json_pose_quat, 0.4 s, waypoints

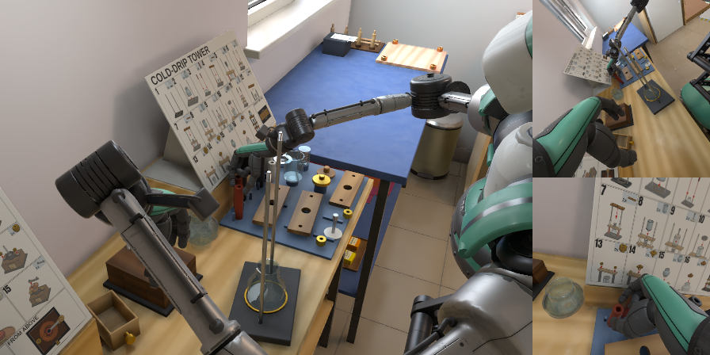R 610 -183 888, 12 35 -93, 94 -34 0, 17, tips 15 24 125, 15 69 125, 6 44 74, -10 40 66, -21 39 60. L 490 298 1100, 0 0 -100, -21 98 0, 66, tips 15 -6 124, 24 -86 125, 6 -87 126, -10 -40 66, -21 -39 60. Base. Camera 186 704 1565, 31 -78 -55, -92 -40 4
{"right": {"position": [0.610, -0.183, 0.888], "rotation": [0.110, -0.803, -0.565, -0.154], "gripper": 0.017, "thumb": [0.015, 0.024, 0.125], "index": [0.015, 0.069, 0.125], "middle": [0.006, 0.044, 0.074], "ring": [-0.010, 0.040, 0.066], "little": [-0.021, 0.039, 0.060]}, "left": {"position": [0.490, 0.298, 1.100], "rotation": [0.001, 0.106, -0.994, -0.001], "gripper": 0.066, "thumb": [0.015, -0.006, 0.124], "index": [0.024, -0.086, 0.125], "middle": [0.006, -0.087, 0.126], "ring": [-0.010, -0.040, 0.066], "little": [-0.021, -0.039, 0.060]}, "base": [0.000, 0.000, 0.000]}

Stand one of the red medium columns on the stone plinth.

{"right": {"position": [0.610, -0.184, 0.883], "rotation": [0.109, -0.803, -0.565, -0.154], "gripper": 0.011, "thumb": [0.015, 0.031, 0.124], "index": [0.015, 0.065, 0.125], "ring": [-0.010, 0.040, 0.065]}, "left": {"index": [0.024, -0.087, 0.125]}}
